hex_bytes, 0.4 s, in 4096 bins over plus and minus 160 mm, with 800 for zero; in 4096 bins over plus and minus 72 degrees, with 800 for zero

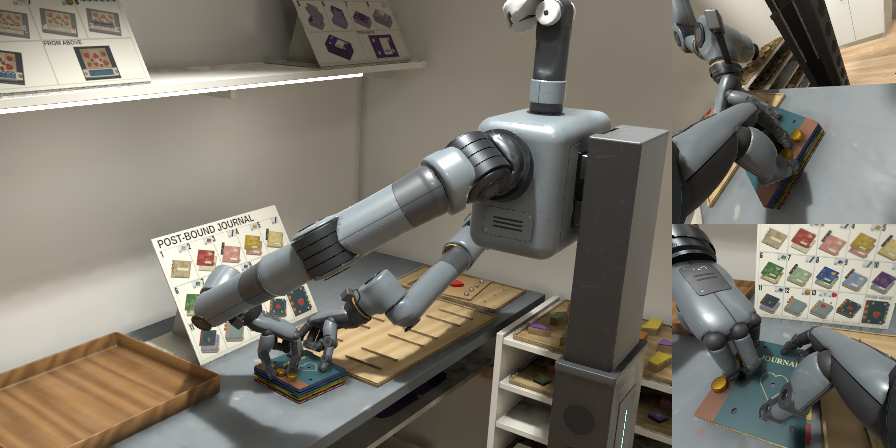R -36 760 1618, -37 85 -37, -66 4 75, 55, tips 20 -2 123, 28 95 125, 6 44 74, -13 41 65. L -91 758 1557, 6 100 1, -95 6 -31, 17, tips 20 -26 123, 24 -57 123, 6 -62 123, -13 -42 57. Base. Camera 806, 1 27 96, 100 -3 0

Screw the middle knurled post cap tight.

8008008008008008007458008008008008008008008008008008008008008008008057F47929CB7EE7DD8088127827FA8007BA80E80280C856800800800
